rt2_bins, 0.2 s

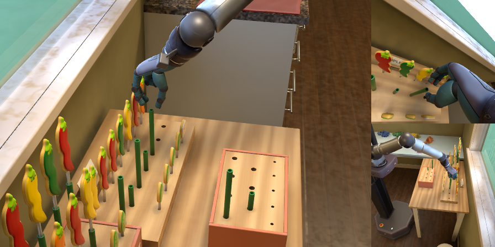R 693 183 196, -1 0 -100, 99 -14 -1, 25, tips 15 27 124, 24 67 125, 6 67 125, -10 40 66, -22 39 59. Base. Camera 250 1181 863, 28 -78 -56, -94 -34 2

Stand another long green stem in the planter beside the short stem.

0 128 128 128 128 128 128 187 128 128 128 128 128 128 128 128 128 128 128 128 128 128 128 128 128 128
